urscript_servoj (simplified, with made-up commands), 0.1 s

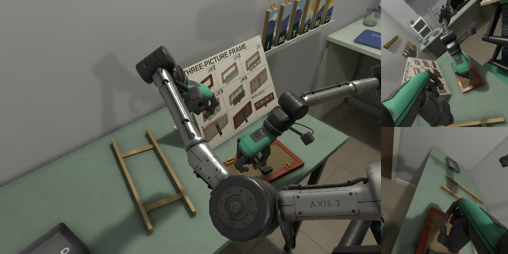R joints 43 31 -70 104 45 -54 6, 402 39 61, 0 1 -100, 50 87 1, 5, tips 18 32 106, 18 62 108, 7 44 74, -10 40 66, -21 39 60. L joints 59 28 -38 73 86 -97 -68, 522 134 233, 1 0 -100, 18 98 0, 22, tips 16 -21 106, 17 -72 108, 7 -43 74, -10 -40 66, -22 -39 59. Torso joints 340. Base. Camera 134 622 743, 49 -58 -64, -76 -65 0
right: servoj([0.7497, 0.5422, -1.2155, 1.8099, 0.7913, -0.9342, 0.0963])
right: rq_move(241)
right: set_thumb([0.018, 0.032, 0.106])
right: set_index([0.018, 0.062, 0.108])
right: set_middle([0.007, 0.044, 0.074])
right: set_ring([-0.010, 0.040, 0.066])
right: set_little([-0.021, 0.039, 0.060])
left: servoj([1.0258, 0.4887, -0.6608, 1.2773, 1.4951, -1.7006, -1.1803])
left: rq_move(196)
left: set_thumb([0.016, -0.021, 0.106])
left: set_index([0.017, -0.072, 0.108])
left: set_middle([0.007, -0.043, 0.074])
left: set_ring([-0.010, -0.040, 0.066])
left: set_little([-0.022, -0.039, 0.059])
set_torso([0.340])
set_base([0.000, 0.000, 0.0000])

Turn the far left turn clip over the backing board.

right: servoj([0.6850, 0.5068, -1.1658, 1.8197, 0.5529, -1.0088, 0.3957])
right: rq_move(240)
right: set_middle([0.006, 0.044, 0.074])
right: set_ring([-0.010, 0.040, 0.065])
right: set_little([-0.021, 0.039, 0.059])
left: set_index([0.016, -0.072, 0.108])
left: set_middle([0.007, -0.044, 0.073])
left: set_ring([-0.010, -0.041, 0.066])
left: set_little([-0.021, -0.039, 0.059])
set_base([0.000, 0.000, -0.0001])
